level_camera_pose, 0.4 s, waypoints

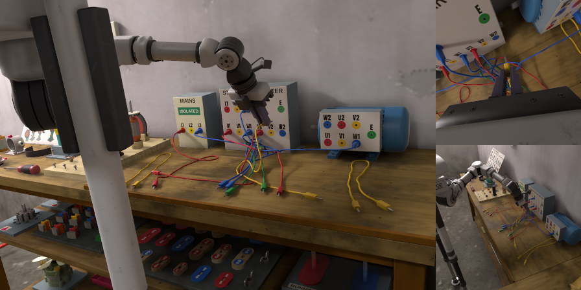R 106 211 989, 36 86 35, 70 0 -71, 10. Base. Camera 343, -3 26 96, 99 11 0
R527553497536586535570500429010 B500500500

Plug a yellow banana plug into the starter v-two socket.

R525565512526586543585501447000
